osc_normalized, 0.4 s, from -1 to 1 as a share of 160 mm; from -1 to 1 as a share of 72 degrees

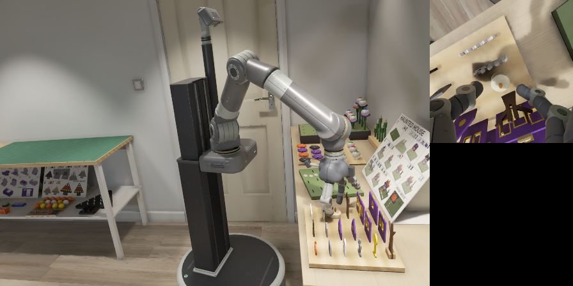R 578 -267 66, 1 5 -100, 29 96 5, 55, tips 0 -43 176, 30 125 157, 0 36 178, -30 125 157. Base. Camera 685 -1289 649, -45 84 -31, 89 43 -12

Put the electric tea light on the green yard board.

[0.001, 0.000, -0.058, 0.000, 0.000, 0.000, 0.40, 0.000, 0.052, -0.003, 0.000, -0.006, -0.001, 0.000, 0.000, 0.001, 0.000, -0.006, -0.001, 0.000, 0.000, 0.000]
